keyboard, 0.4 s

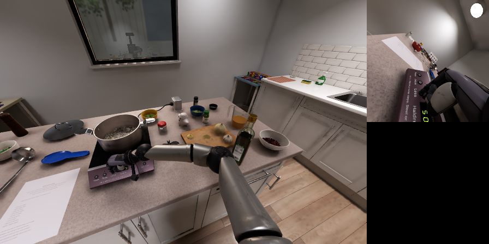R -322 505 325, -44 90 1, -90 -44 1, 0, tips 18 37 68, 15 41 105, 5 37 62, -8 34 56. Base. Head -19 35. Camera 1469, 0 58 82, 100 0 0

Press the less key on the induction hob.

> d3 r23 s11 index 1 -3 0
